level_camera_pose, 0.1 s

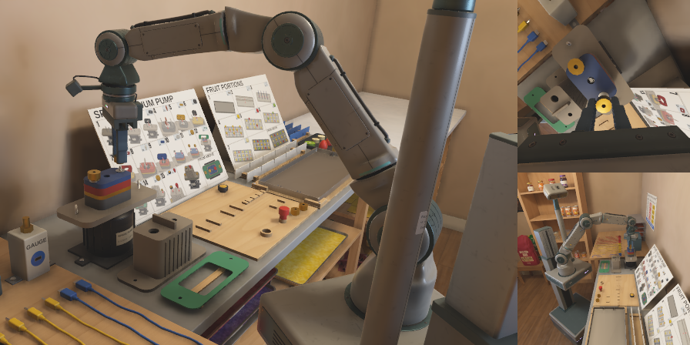R -267 349 958, 0 100 0, -49 0 87, 24. Base. Camera 563, 3 35 93, 100 -9 0
R433587489500600500451500587024 B500500500

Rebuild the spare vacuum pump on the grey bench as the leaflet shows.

R433588489500600500451500587000
